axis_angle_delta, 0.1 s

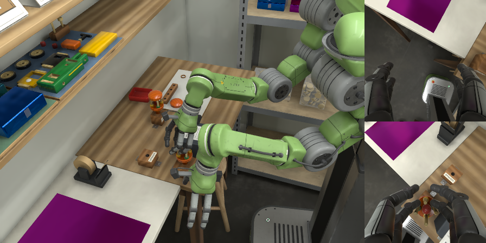R 531 131 146, 36 25 -90, 55 -83 -1, 22, tips 18 -19 147, 18 18 147, -18 18 146, -18 -18 147. L 431 343 150, 25 7 -97, 26 -96 0, 126, tips 18 74 147, 18 -74 147, -18 -74 147, -18 74 147. Base. Camera 304 907 979, 18 -73 -66, -98 -18 -7

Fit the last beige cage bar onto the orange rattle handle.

right position: 0.0 0.0 0.0; gripper: 3.7; thumb: 0.0 -0.7 0.0; index: 0.0 0.8 0.0; middle: 0.0 0.8 0.0; ring: 0.0 -0.9 0.0
left position: 0.0 0.0 0.0; rotation: 0.97 0.25 -0.03 0.1
base: 0.0 0.0 0.0
